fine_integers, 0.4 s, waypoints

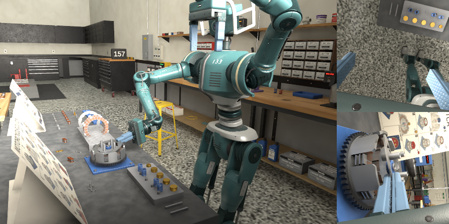R 566 -9 966, 94 26 -22, 21 5 98, 1. L 435 408 1361, 0 0 -100, 0 -100 0, 110. Base. Camera 878 1043 1355, -45 -86 -23, -89 46 1
56612,-916,96642,12097,15837,12738,123,43474,40798,136052,-31413,-1,1,11000,0,0,0

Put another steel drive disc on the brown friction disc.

56624,-916,96680,12099,15912,12654,1150,43468,40795,136053,-31413,-5,5,11000,1,2,0
